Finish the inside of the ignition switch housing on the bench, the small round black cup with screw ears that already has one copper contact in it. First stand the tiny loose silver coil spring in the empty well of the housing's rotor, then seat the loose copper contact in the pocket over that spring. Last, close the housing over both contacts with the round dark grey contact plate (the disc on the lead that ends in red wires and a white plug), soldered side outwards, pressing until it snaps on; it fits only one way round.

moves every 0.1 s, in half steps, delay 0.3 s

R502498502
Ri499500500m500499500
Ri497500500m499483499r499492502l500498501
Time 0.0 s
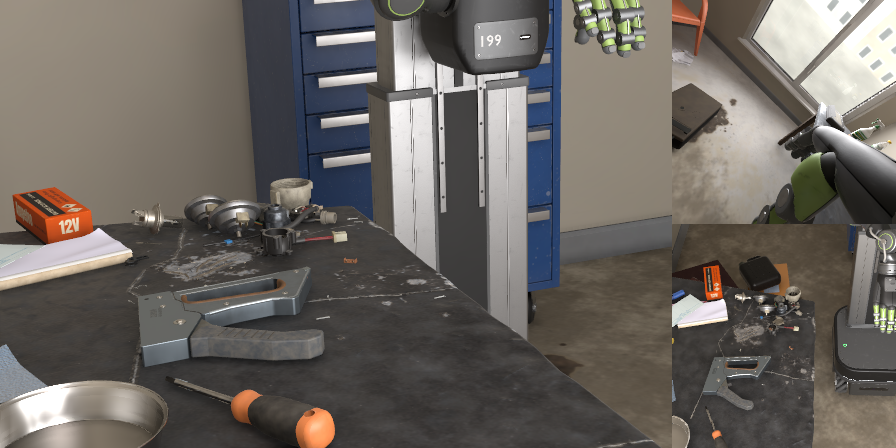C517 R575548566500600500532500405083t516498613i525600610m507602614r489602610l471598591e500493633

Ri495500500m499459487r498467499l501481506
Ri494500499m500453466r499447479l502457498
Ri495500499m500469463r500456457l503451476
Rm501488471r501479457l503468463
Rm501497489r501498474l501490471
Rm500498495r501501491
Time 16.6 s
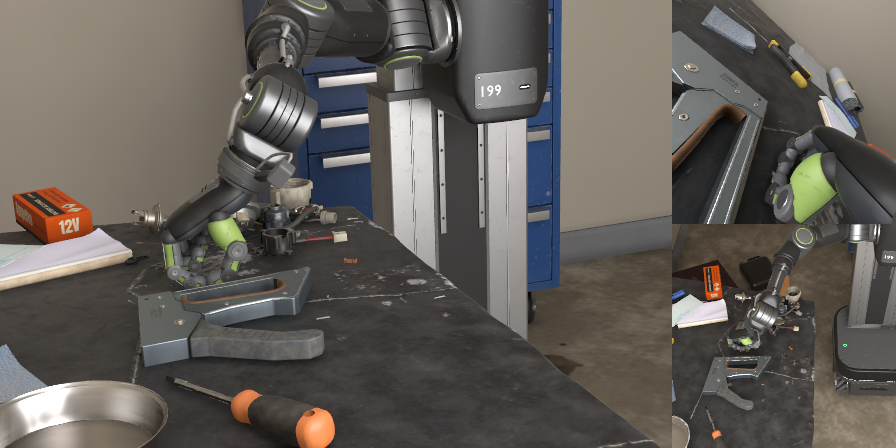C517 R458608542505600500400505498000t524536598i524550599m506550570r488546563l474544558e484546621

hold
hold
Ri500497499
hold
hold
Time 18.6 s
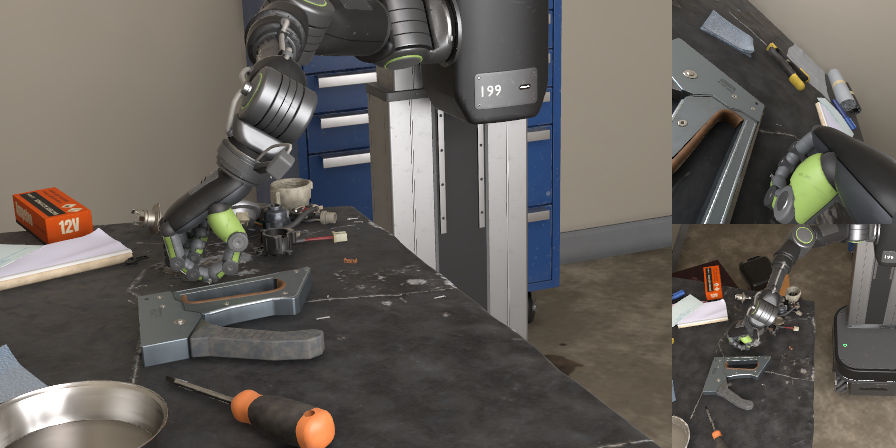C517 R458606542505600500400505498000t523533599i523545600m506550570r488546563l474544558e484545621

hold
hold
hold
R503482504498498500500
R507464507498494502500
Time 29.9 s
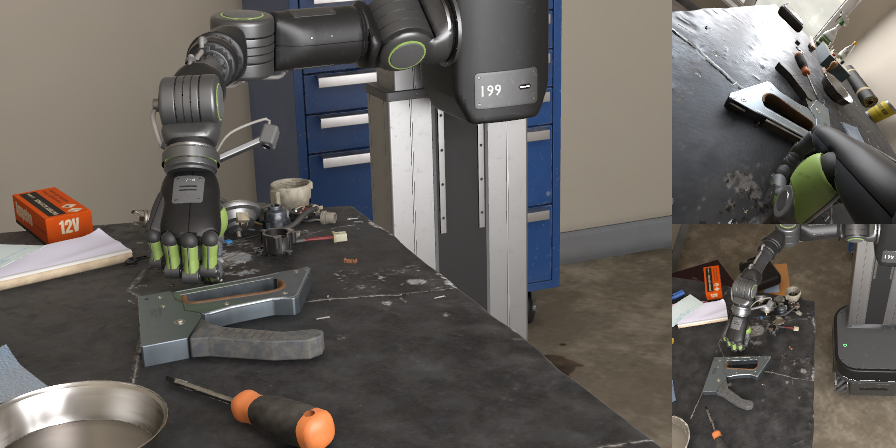C517 R459608542500600505499505400000t523534599i523547599m506550570r488546563l474544558e465555642

Rt497503499i500497499
R500502502t497503499
R500498502t497503499i500497498
R500496502i500496497
Rt500503499
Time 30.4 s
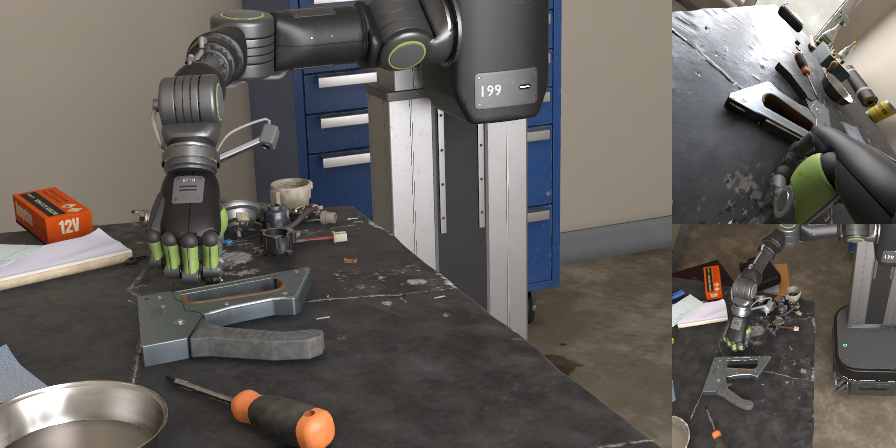C517 R460608542500600505499505400000t523533599i523546600m506550570r488546563l474544558e465555642

R502492502t502503499
R502490502
R502488500
R502488500
hold
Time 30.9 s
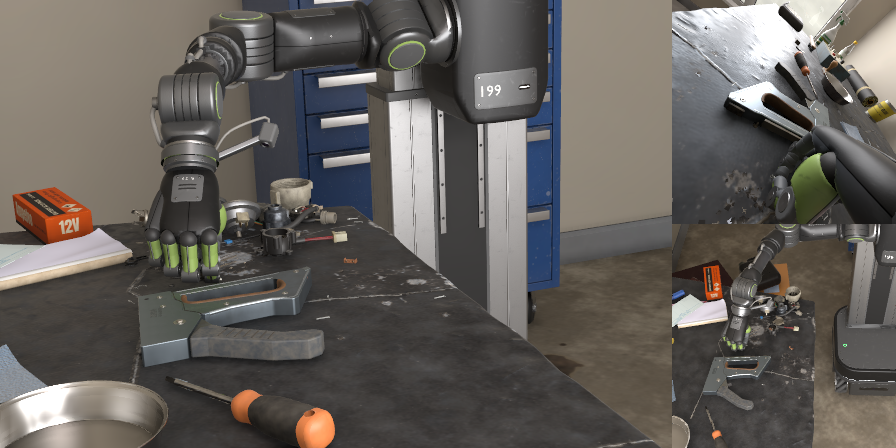C517 R459607543500600505499505400000t521533599i523545600m506550570r488546563l474544558e465555643

hold
hold
R509480503
R519462505
R537454515500506502500
R555462528499514504500
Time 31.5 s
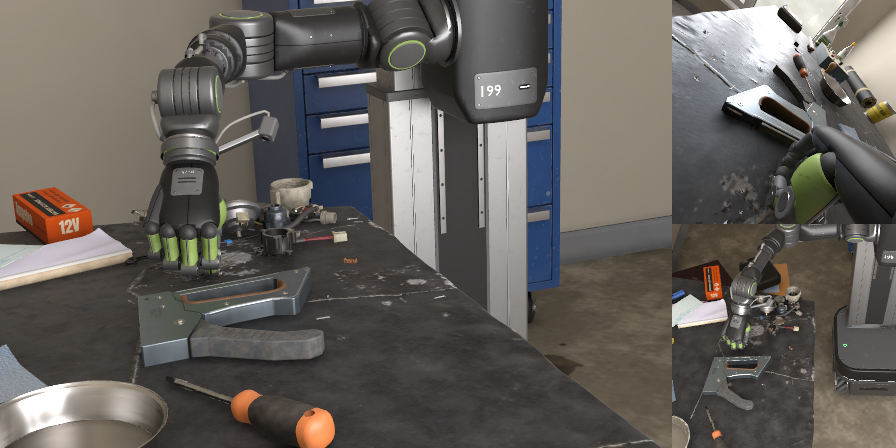C517 R459606542500600505499505400000t522533599i523545600m506550570r488546563l474544558e465555643

R573474544499526506500
R585486556497534509500
R593494565498538510500
R593498565498538510500
R586502558500532516500
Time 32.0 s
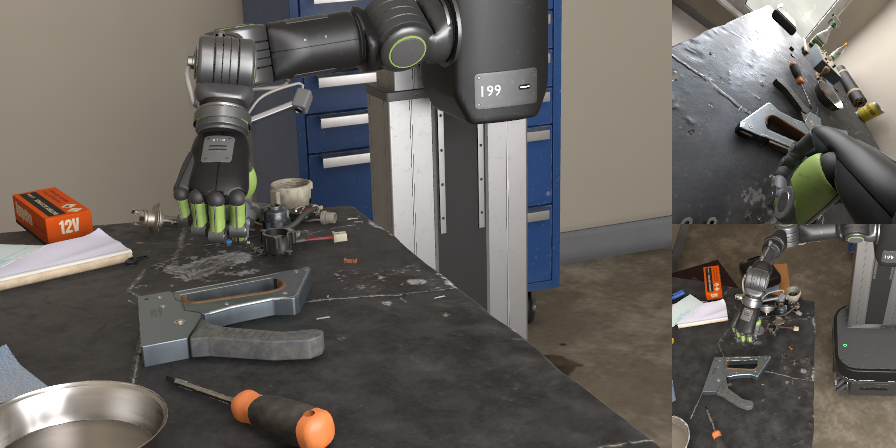C517 R469597547498600504490504401000t522533599i523545600m506550570r488546563l474544558e462561648

R576510549505526521500
R564518539512516528500
R555522532517510534500
R551522527519506536500
R546522523520506537500
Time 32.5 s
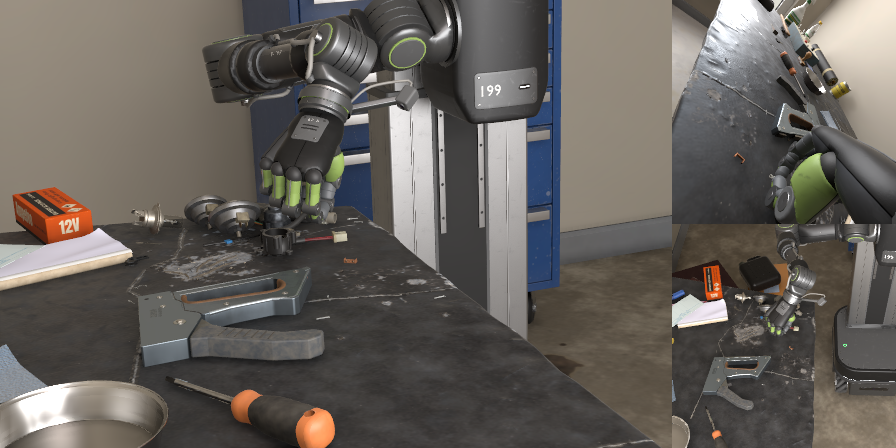C517 R490597562487599504461499408000t522533599i523545600m506550570r488546563l474544558e462563649

R533514515520504537500
R517506506519502536500
R508500499519500536500
R506500497519500536500e558480453
R506502499517498536500
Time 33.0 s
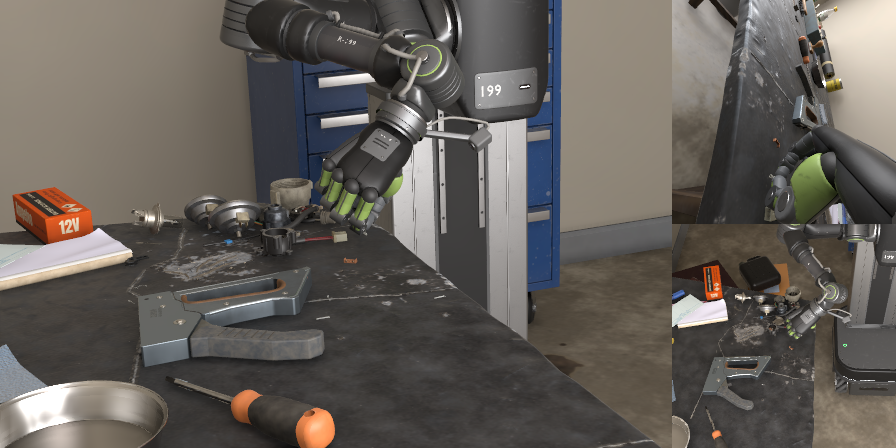C517 R500602568461590519455499411000t522533599i523545600m506550570r488546563l474544558e473543633

R506504499517498536500e571476459
R506502499518500538500e585464463
R508500499516502538500e594468466
R506500499514502538500e593482470
R506500499512502539500e595490474
